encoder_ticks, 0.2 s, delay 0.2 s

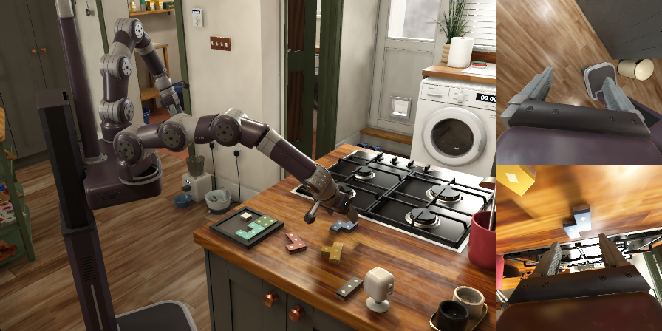R joints 43 72 -5 58 -130 -48 82, 598 -516 61, 59 23 -77, -38 92 -2, 71. L joints 46 13 19 113 34 40 82, 347 373 141, 25 -25 -93, -43 -89 12, 94. Torso joints 770. Base. Camera -113 -1447 754, 36 84 -42, 91 -41 -3
2537,2872,1986,2706,570,1502,2978,71,2576,2196,2270,3334,2433,2501,2978,94,770,0,0,2048

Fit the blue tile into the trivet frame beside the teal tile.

2523,2927,1982,2651,570,1507,2989,71,2576,2196,2270,3334,2433,2501,2978,94,770,0,0,2048
